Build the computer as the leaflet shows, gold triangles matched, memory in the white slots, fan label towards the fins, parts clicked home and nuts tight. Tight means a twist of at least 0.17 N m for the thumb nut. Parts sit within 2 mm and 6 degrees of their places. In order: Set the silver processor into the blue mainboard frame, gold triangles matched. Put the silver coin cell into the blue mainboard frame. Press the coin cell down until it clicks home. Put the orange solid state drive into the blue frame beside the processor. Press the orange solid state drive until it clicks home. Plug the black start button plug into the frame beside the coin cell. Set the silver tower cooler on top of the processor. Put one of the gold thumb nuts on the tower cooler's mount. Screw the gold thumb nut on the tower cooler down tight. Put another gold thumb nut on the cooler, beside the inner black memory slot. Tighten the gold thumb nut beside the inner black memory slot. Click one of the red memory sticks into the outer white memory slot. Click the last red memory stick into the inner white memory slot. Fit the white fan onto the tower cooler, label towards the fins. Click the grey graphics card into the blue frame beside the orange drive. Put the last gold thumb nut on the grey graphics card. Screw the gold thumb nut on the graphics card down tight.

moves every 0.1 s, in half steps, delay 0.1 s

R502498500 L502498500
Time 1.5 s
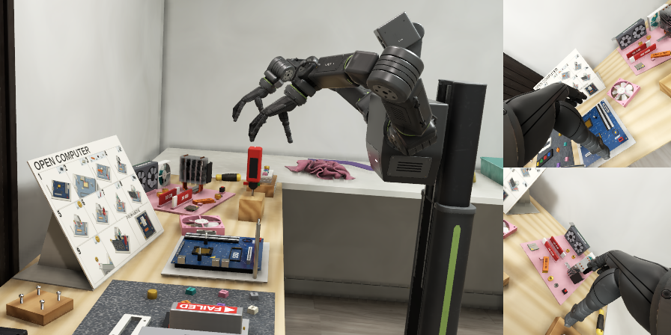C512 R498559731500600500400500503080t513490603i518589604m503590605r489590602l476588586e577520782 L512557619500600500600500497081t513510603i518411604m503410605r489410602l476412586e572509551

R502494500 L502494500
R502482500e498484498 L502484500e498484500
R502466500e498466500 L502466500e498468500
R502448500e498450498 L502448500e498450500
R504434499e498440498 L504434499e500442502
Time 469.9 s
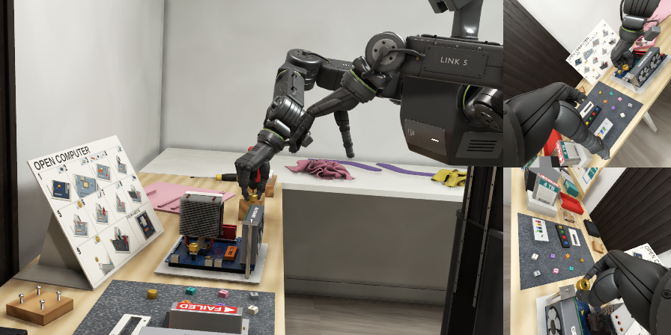C512 R501580554500600500421500438008t513525604i513553605m506538553r491536547l482535543e530512640 L531543502500600500595500470081t513510603i518411604m503410605r489410602l476412586e623506470

R504522496
R502522500
R502520502
R502514502
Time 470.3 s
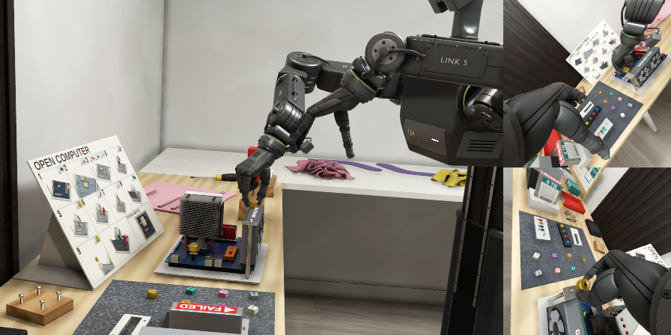C512 R502584553500600501422500438008t513525604i513553605m506538553r491536547l482535543e530514638 L531543502500600500595500470081t513510603i518411604m503410605r489410602l476412586e623506470

hold
R502502502
hold
hold
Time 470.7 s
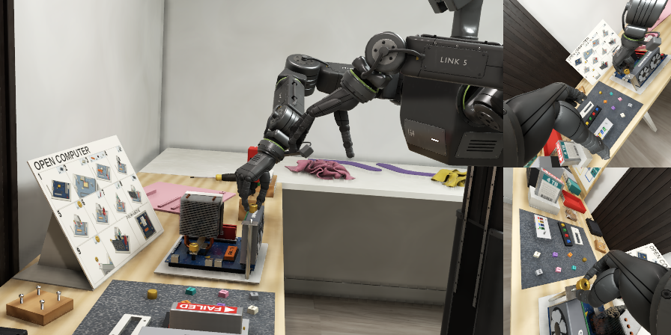C512 R502586552499600501422500438008t513525604i513553605m506538553r491536547l482535543e530515638 L531543502500600500595500470081t513510603i518411604m503410605r489410602l476412586e623506470

R502500502
R502504502
R502508502498500498500
R502510502
R502510502e501500492
R502510502e501500492
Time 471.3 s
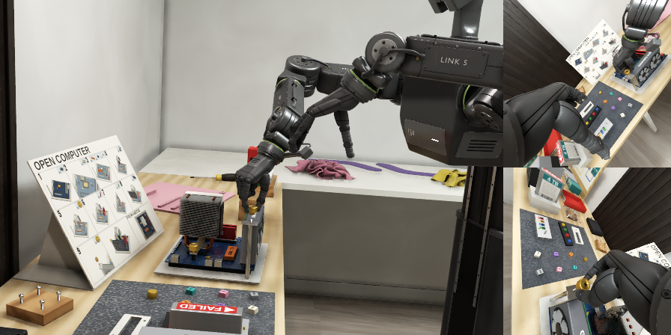C512 R502587552500600500422500438008t513525604i513553605m506538553r491536547l482535543e530516638 L531543502500600500595500470081t513510603i518411604m503410605r489410602l476412586e623506470

R502510502e501502492
R502510502e500510498
R502510502e500510496
R502510504
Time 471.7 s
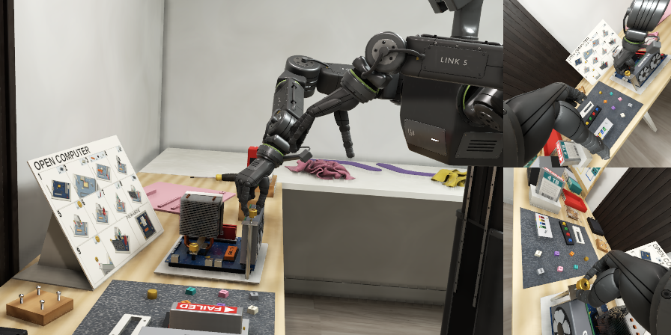C512 R502589552501600500422500438008t513525604i513553605m506538553r491536547l482535543e530516637 L531543502500600500595500470081t513510603i518411604m503410605r489410602l476412586e623506470

R502512502
R502512502
hold
hold
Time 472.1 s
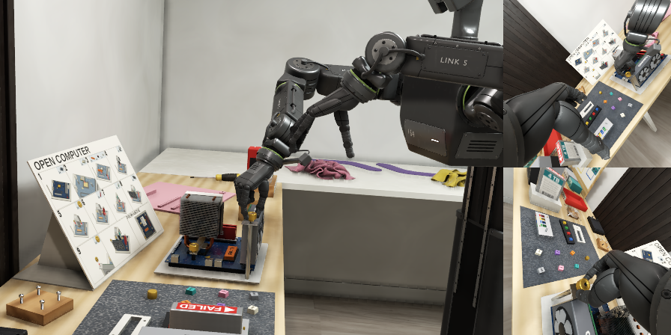C512 R501591552500600500422500438008t513525604i513553605m506538553r491536547l482535543e530518637 L531543502500600500595500470081t513510603i518411604m503410605r489410602l476412586e623506470

R504502502
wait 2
Rt501514496
Rt500501499i500499499m500500501r500500501l500500501
Rt500495500i500505500m500500502r500499502l500499502
Rt497496500i503504500m500500503
Rt492499500i509501500r500500502
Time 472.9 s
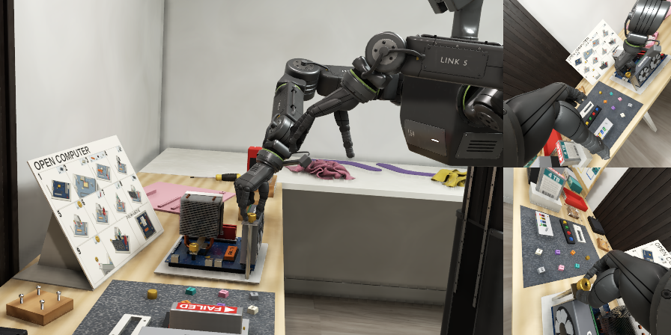C512 R502591552500600500422500438010t512523604i512556605m506538554r491535548l482535544e530518637 L531543502500600500595500470081t513510603i518411604m503410605r489410602l476412586e623506470

Rt488503500i512496500m500500502r500500502l501500501
Rt488506500i511494500l501500501
Rt495508500i505493500m500500501
Rt504511499i497489498m500500501r500500501l500500501
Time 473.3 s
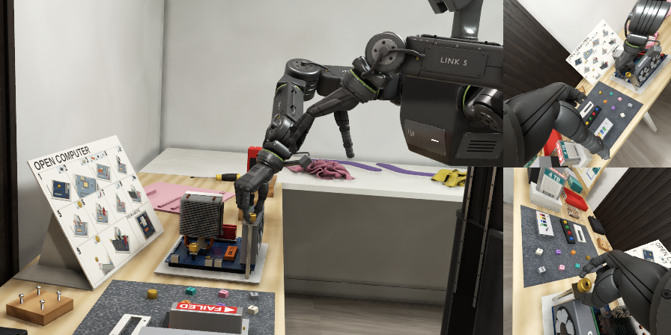C512 R502592552500600500422500438010t501524604i524554605m506538557r491535551l482534545e530518637 L531543502500600500595500470081t513510603i518411604m503410605r489410602l476412586e623506470

Rt511515498i493485496m500500501
Rt514510499i493488496l500500501
Rm500500501
Rt513510498
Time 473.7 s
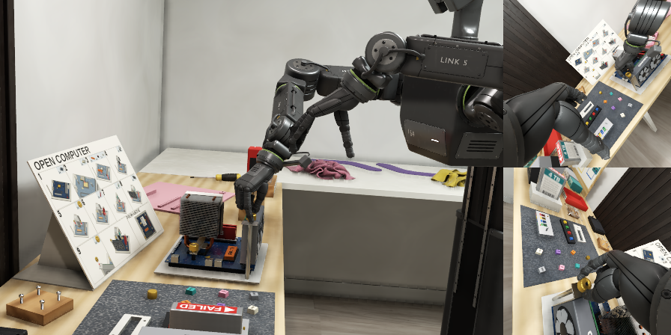C512 R502592552500600500422500438001t502530604i523548605m505538558r491535551l482534546e530518637 L531543502500600500595500470081t513510603i518411604m503410605r489410602l476412586e623506470

Rt512512496i495488494r500500501
Rt512513495
Ri495487494
Rt511515494
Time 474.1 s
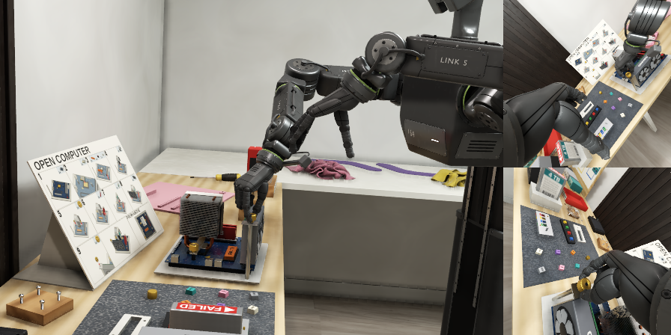C512 R502592552500600500422500438005t506527604i520551606m505538558r491535552l482534547e530518637 L531543502500600500595500470081t513510603i518411604m503410605r489410602l476412586e623506470

Ri496485494
Rt509517494
Rt504500500i497501500
Rt502497500i499503500
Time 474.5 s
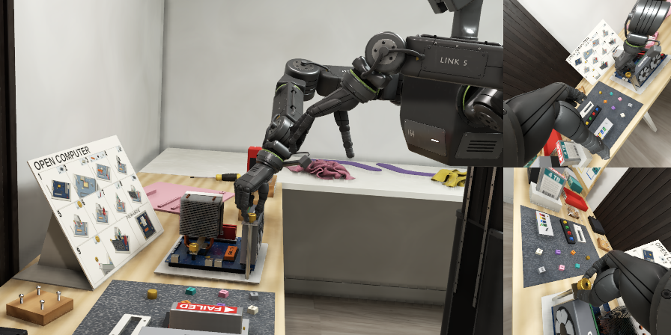C512 R502592552500600500422500438008t512525604i513553605m506538558r491535552l482534547e530518637 L531543502500600500595500470081t513510603i518411604m503410605r489410602l476412586e623506470

Rt502495500i500504500
Rt499496499
Rt494498500i506501500
Rt488502500i511498500m500500501
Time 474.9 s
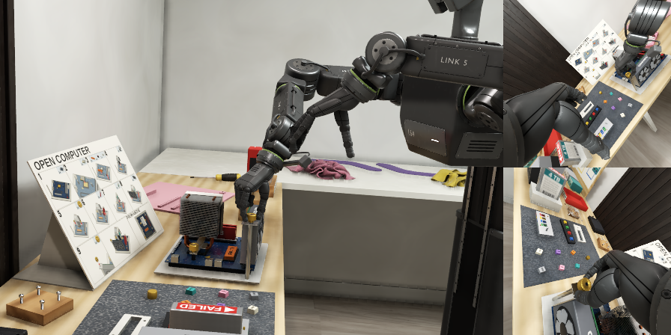C512 R502592552500600500422500438014t514521604i513557606m506538558r491535552l482534547e530518637 L531543502500600500595500470081t513510603i518411604m503410605r489410602l476412586e623506470

Rt486506500i513495500
Rt491508500i508493500
Rt500510499i501490498
Rt509514498i494486496
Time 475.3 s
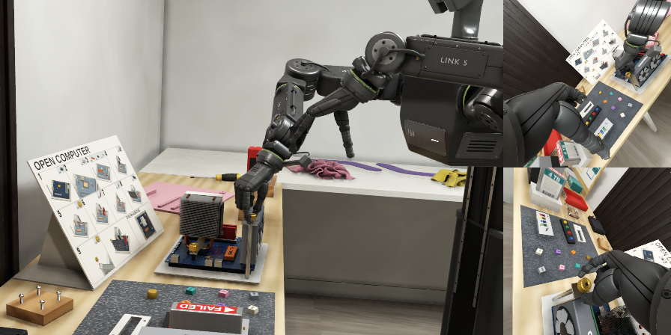C512 R502592552500600500422500438008t500525604i526553606m506538559r491535552l482534547e530518637 L531543502500600500595500470081t513510603i518411604m503410605r489410602l476412586e623506470

Rt512515497i492484494
Rt513510498i494489496
Rl501500501
Rt513510497i494489495
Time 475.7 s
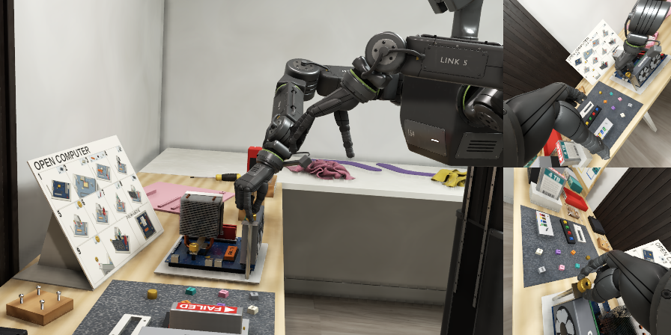C512 R502592552500600500422500438001t502530604i523548605m506538559r491535552l482534547e530518637 L531543502500600500595500470081t513510603i518411604m503410605r489410602l476412586e623506470

Rt513512496
Rt513513495
Ri496486494
Rt510516494i496485494
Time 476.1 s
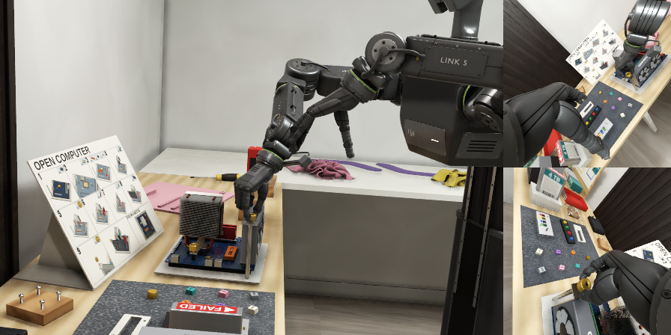C512 R502592552500600500422500438006t507526604i519552606m506538559r492535553l482534547e530518637 L531543502500600500595500470081t513510603i518411604m503410605r489410602l476412586e623506470

Rt509517494
Rt508517494
Rt502499500i499501500
Rt501496499i500504500
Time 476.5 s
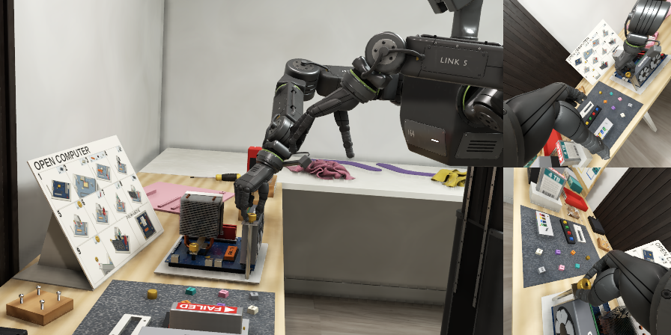C512 R501592552500600500422500438008t513525604i513553606m506538559r492535553l482534547e530518637 L531543502500600500595500470081t513510603i518411604m503410605r489410602l476412586e623506470

Rt500495500i500505500
Rt496497500i504503500
Rt490500500i509499500
Rt486504500i512495500
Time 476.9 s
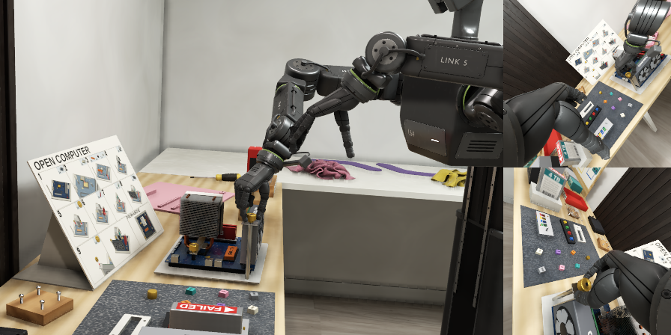C512 R502592552500600500422500438014t513521604i513558606m506538559r492535553l482534547e530518637 L531543502500600500595500470081t513510603i518411604m503410605r489410602l476412586e623506470

Rt488506500i511494500
Rt496509500i504492499
Rt505513499i496488497
Rt511516497i492484495
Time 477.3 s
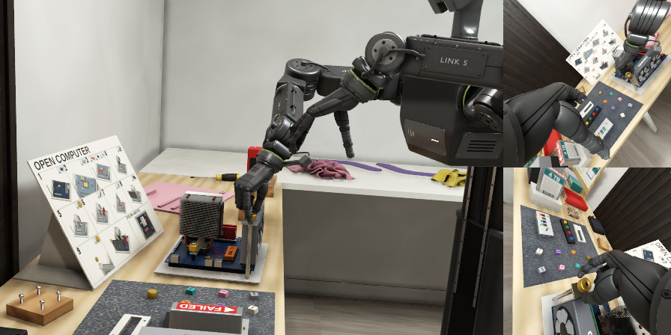C512 R502592552500600500422500438006t499526604i526552606m506538559r492535553l482534547e530518637 L531543502500600500595500470081t513510603i518411604m503410605r489410602l476412586e623506470

Rt514510498i494488496
hold
Rt513510497i494489495
R502498502t513512496
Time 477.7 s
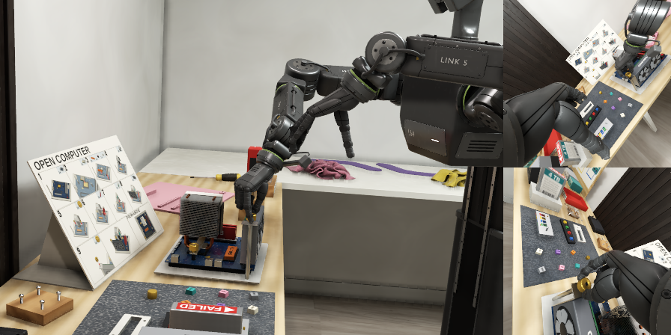C512 R502592552500600500422500438002t503529604i523549605m506538559r492535553l482534547e530518637 L531543502500600500595500470081t513510603i518411604m503410605r489410602l476412586e623506470

Ri494488494
Rt512514495
Rt510516494i496486494
Rt510517493i497485494
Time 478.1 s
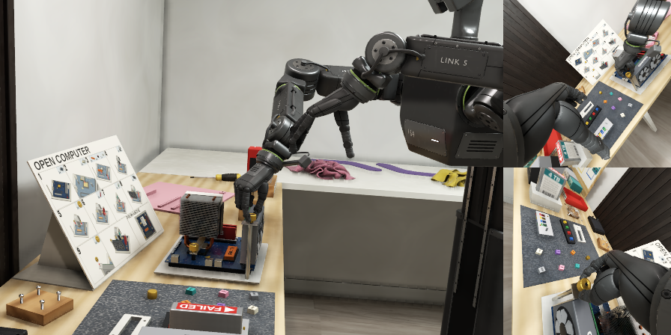C512 R501592552500600500422500438006t508526605i519552606m506538559r492535553l482534547e530518637 L531543502500600500595500470081t513510603i518411604m503410605r489410602l476412586e623506470

hold
Rt503500499i498501500
Rt501497500i499503500
Rt500495500i499505500
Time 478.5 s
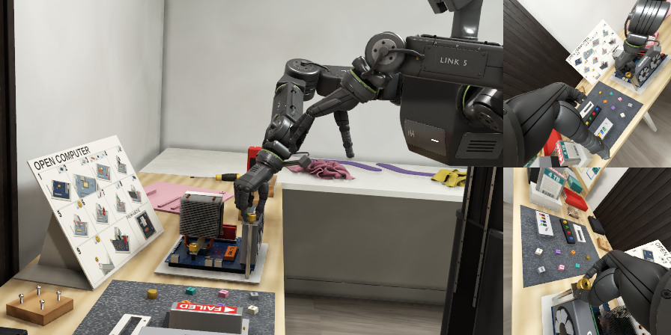C512 R501592552500600500422500438008t514525604i513554605m506538559r492535553l482534547e530518637 L530543502500600500595500470081t513510603i518411604m503410605r489410602l476412586e623506470

Rt498496500i501503500
Rt492499500i507501500
Rt487503500i511497500
Rt486506500i512494500
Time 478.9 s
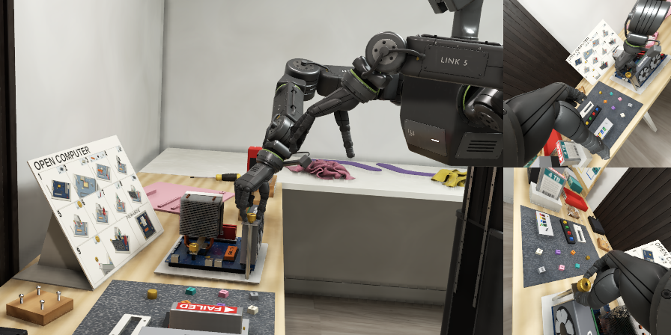C512 R502592552500600500422500438015t512520604i515558606m506538559r492535553l482534547e530518637 L531543502500600500595500470081t513510603i518411604m503410605r489410602l476412586e623506470

Rt493508499i507493499
Rt502511499i499489498
Rt510515498i494485496
Rt512515497i493485495
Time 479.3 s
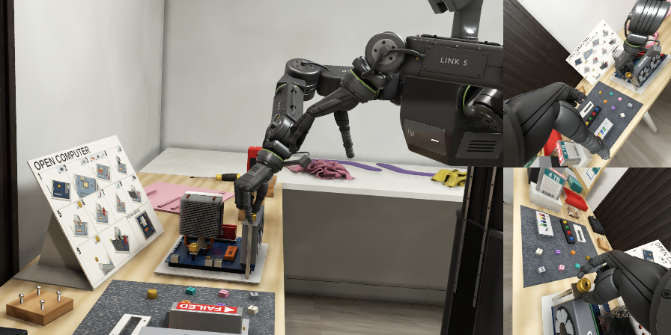C512 R502592552500600500422500438003t500528604i525550605m506538559r492535553l482534547e530518637 L531543502500600500595500470081t513510603i518411604m503410605r489410602l476412586e623506470

Rt513510499i494489496
Rt513509498
Rt513510497i493489495
Rt513512496i494488494
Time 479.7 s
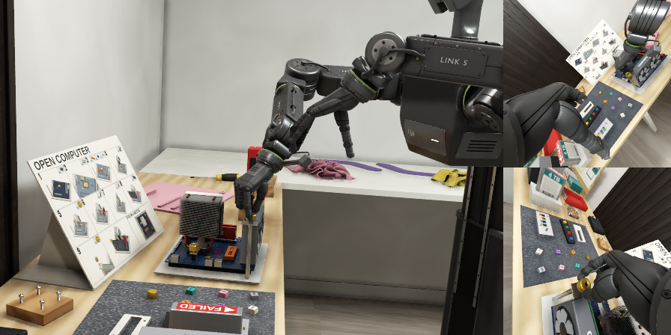C512 R502592552500600500422500438002t503529604i523549606m506538559r492535553l482534547e530518637 L531543502500600500595500470081t513510603i518411604m503410605r489410602l476412586e623506470

Rt512514495
Rt511515494i496486494
Rt510516494
hold
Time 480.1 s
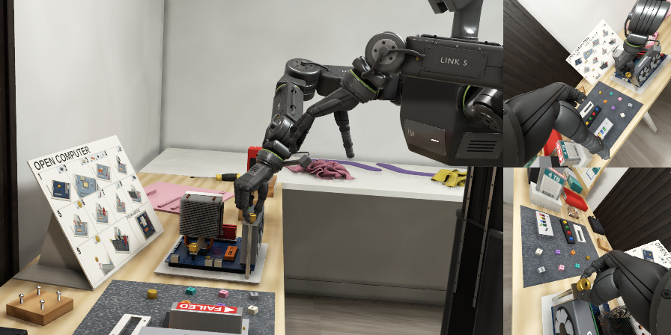C512 R501592552500600500422500438007t509526605i517553606m506538559r492535553l482534547e530518637 L531543502500600500595500470081t513510603i518411604m503410605r489410602l476412586e623506470

hold
Rt501498499i500502500
Rt500495499i499505500
Rt499495500
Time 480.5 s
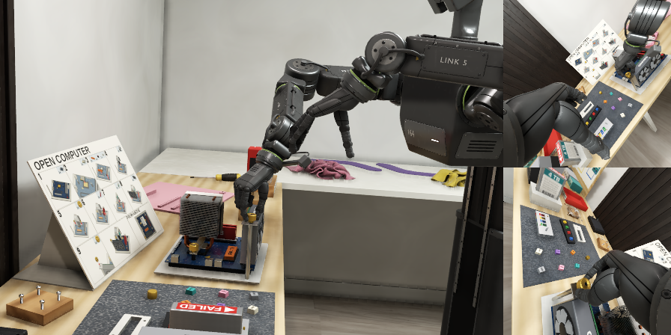C512 R501592553500600500422500438008t514525604i513554605m506538559r492535553l482534547e530518637 L530543502500600500595500470081t513510603i518411604m503410605r489410602l476412586e623506470

Rt494497500i504502500
Rt489501500i510499500
Rt486506500i513495500
Rt490508500i510493500
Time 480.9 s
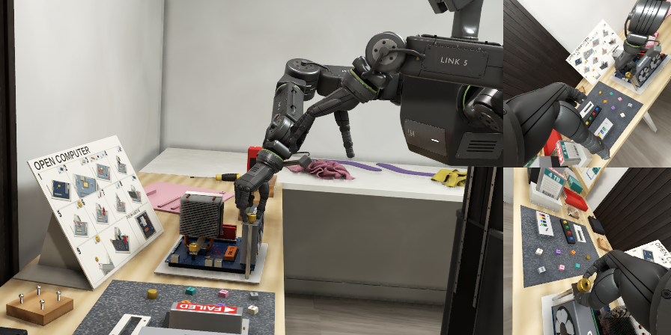C512 R502592552500600500422500438014t509520604i516558605m506538559r492535553l482534547e530518637 L531543502500600500595500470081t513510603i518411604m503410605r489410602l476412586e623506470

Rt498510500i503491499
Rt507513499i495487497
Rt512515497i492484495
Rt514509498i494489496
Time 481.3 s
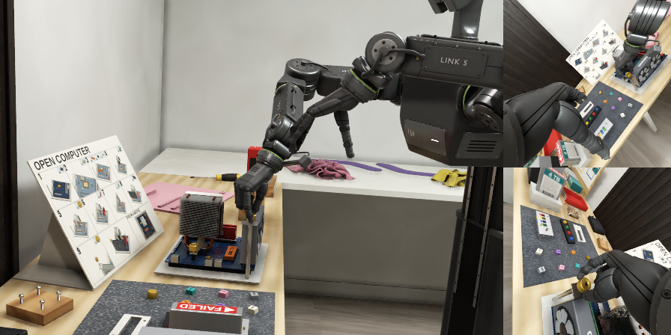C512 R502592552500600500422500438001t501530604i524549605m506538559r492535553l482534547e530518637 L531543502500600500595500470081t513510603i518411604m503410605r489410602l476412586e623506470

Rt513509498
Rt513510497i495489495
Rt512512496
Rt512513495i494487494
